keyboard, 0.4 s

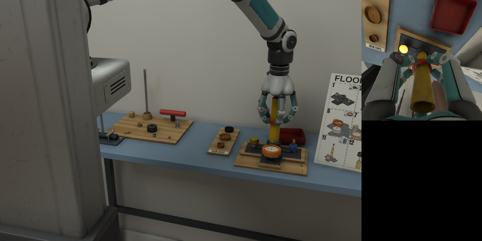R 300 460 1120, 0 100 0, 61 0 -79, 45, tips 0 -29 147, 29 -9 147, 18 25 147, -18 25 147, -29 -9 147. Base. Camera 1356, -1 38 92, 100 2 0

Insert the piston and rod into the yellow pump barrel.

> a3 r87 w2 z8 thumb 0 -5 -2 index 4 -2 -1 middle 2 2 0 ring -2 2 0 little -4 -2 -1
